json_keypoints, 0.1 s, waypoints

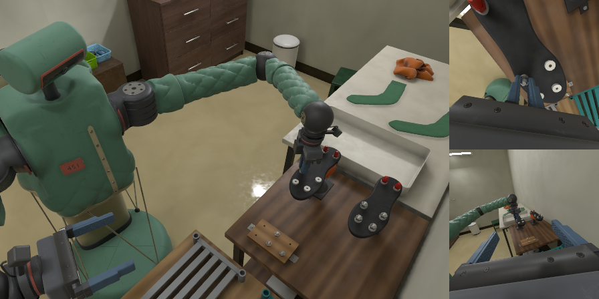R 620 -82 406, 17 98 -7, 98 -17 9, 110. L 619 524 171, 0 0 -100, 80 -60 0, 15. Camera 969 -133 928, -54 48 -70, 66 75 1
{"right": {"points": [599.7, -199.9, 414.8, 556.6, -71.2, 400.6, 684.3, -92.9, 411.7]}, "left": {"points": [618.9, 524.4, 290.8, 632.5, 513.8, 170.8, 604.8, 534.9, 170.8]}}

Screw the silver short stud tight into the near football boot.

{"right": {"points": [599.8, -200.1, 414.7, 556.7, -71.4, 400.6, 684.4, -93.1, 411.8]}, "left": {"points": [618.8, 524.2, 290.8, 622.7, 510.9, 170.9, 616.7, 537.1, 170.8]}}
